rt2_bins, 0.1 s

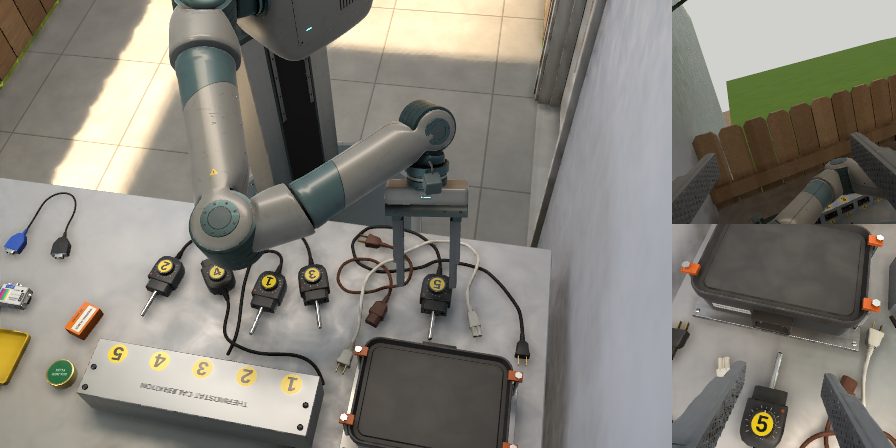R 624 -250 116, 39 -38 -84, -75 -66 -5, 74. L 385 -22 596, 36 -93 -7, -93 -35 -10, 128. Camera 1021 -698 1133, -47 33 -82, 67 74 -8

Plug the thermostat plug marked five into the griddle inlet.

0 127 134 125 128 130 124 108 128 128 128 128 128 128 0
